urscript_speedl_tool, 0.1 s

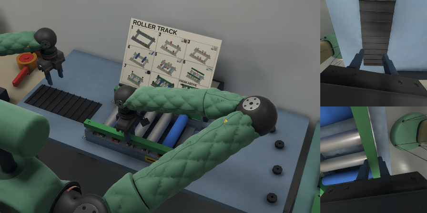R -131 1215 1093, 0 100 0, -42 0 -91, 25. L -468 1162 1386, 0 100 0, 60 0 80, 51. Base. Camera 1322, -1 69 72, 100 1 0

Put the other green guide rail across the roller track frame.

speedl(in_tool([0.005, 0.000, 0.025, 0.00, 0.00, 0.00]), a=5) # right
rq_move(255) # right
speedl(in_tool([0.000, 0.000, 0.000, 0.00, 0.00, 0.00]), a=5) # left
rq_move(136) # left
set_base([0.000, 0.000, 0.00])
